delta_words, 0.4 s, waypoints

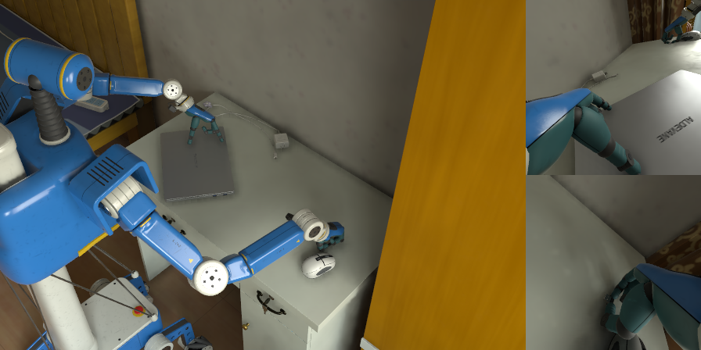R 200 1527 1195, 2 100 1, 84 -2 54, 4, tips 17 32 107, 18 58 108, 6 43 74. L -220 1492 1663, 4 91 -41, -99 0 -10, 72, tips 15 12 123, 16 -106 124, 6 -44 75. Base. Camera 1523, -1 71 70, 100 1 0

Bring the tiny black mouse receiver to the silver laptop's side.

R down 3 close 4t501504498i501496498m500500495 L right 0 close 1t500500500i500501500m500500500 B500500500
